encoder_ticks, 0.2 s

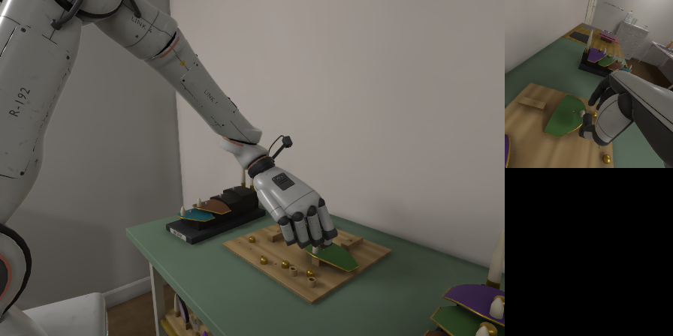R joints -29 21 109 -71 74 127, 613 106 65, 31 -2 -95, 9 -100 5, 11, tips 24 44 154, 25 90 157, 9 62 105, -14 57 94, -30 55 85. Torso joints 450. Camera 227 -386 379, 42 88 -22, 90 -44 -1
1723,2287,3291,1245,2896,3498,11,24,44,154,25,90,157,9,62,105,-14,57,94,-30,55,85,450

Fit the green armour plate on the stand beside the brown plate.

1729,2315,3275,1247,2879,3516,11,24,44,154,25,88,157,9,62,105,-14,57,94,-30,55,85,450
